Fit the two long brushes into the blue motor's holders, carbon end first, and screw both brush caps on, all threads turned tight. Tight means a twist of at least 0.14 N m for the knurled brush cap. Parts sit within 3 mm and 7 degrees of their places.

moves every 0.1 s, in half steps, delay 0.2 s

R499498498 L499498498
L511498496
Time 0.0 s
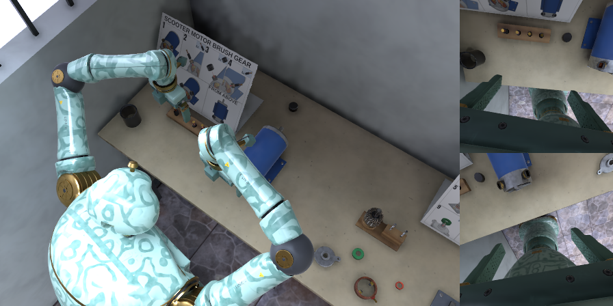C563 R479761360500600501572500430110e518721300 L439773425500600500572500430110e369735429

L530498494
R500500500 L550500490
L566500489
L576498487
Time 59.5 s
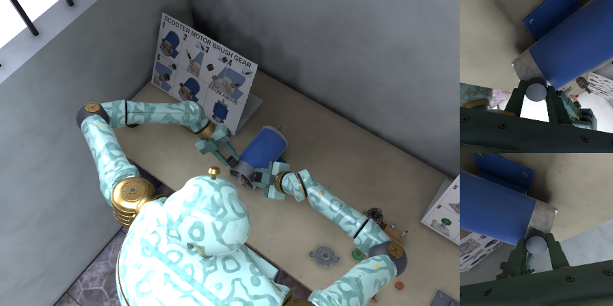C563 R503811383444570543473534410033e581768305 L483813397556571457581442511033e386750403

R499502496439574545500 L500498500563576455500e498502498
R499502496439572545500 L500498500561576455500
R499502496439572545500 L500498500561578453500
R499502496439572545500 L500498500563578453500
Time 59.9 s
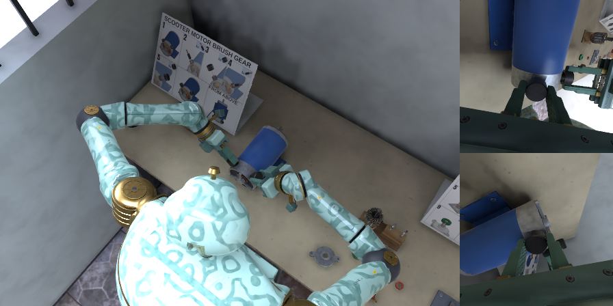C563 R503811383444570544426481436033e579775302 L483813397556571458544431442033e385751403

R499502496439572545500 L500498500563576453500
R499500496439574547500 L500498500563576453500
R499500496439574547500e481530488 L500498498563578455500
R499500496441572546500 L500498498563576455500
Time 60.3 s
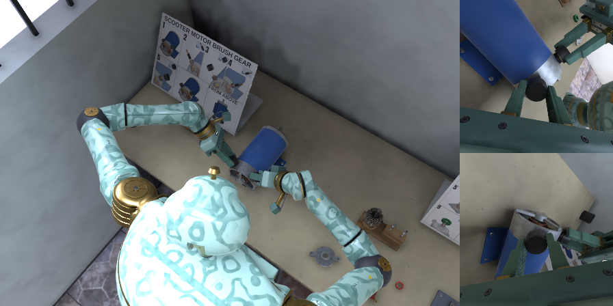C563 R503812383444571544421439498033e575783300 L483813397557571458480462410033e385753402

R499500496441572546500 L500498498561576455500
R499500496441572546500 L500498498561578455500
R499498496441574546500 L500498498563578453500
R500498498441574546500 L500498498563576453500e498502499
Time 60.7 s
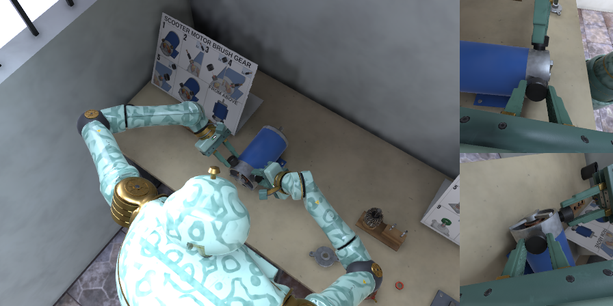C563 R503812383444571544462432562033e570789299 L483813397556571457428516432033e384756401

R500498498443574546500 L500498498561576455500
R500498498443574546500 L500498498561576453500
R500498498443574546500 L500498498563578453500
R500498500443574546500 L500498498563578453500
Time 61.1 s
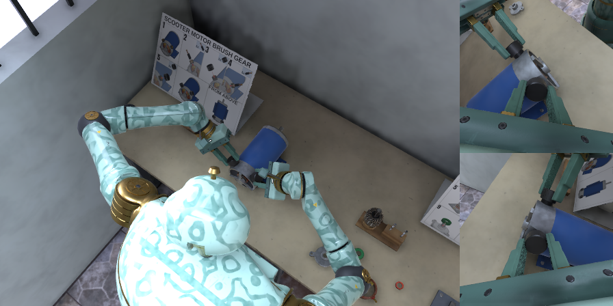C563 R503812383444571543516458589033e564796297 L483813397556571457418556487033e384757401

R500498500446570541500 L500498498558572456500
R500498500465546527500 L500498498537546473500
R500498500488516511500 L500498498514516489500
hold
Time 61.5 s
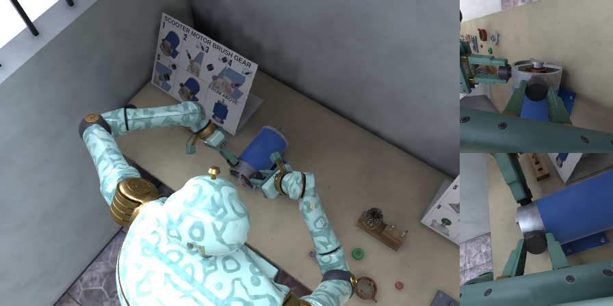C563 R503812383444571544572515568033e556802296 L483813397556571457460568561033e384760400

L500498498500500500500
hold
hold
R500498500511488493510 L500498498489488507510
R500498500521474485500 L500498498477472516500
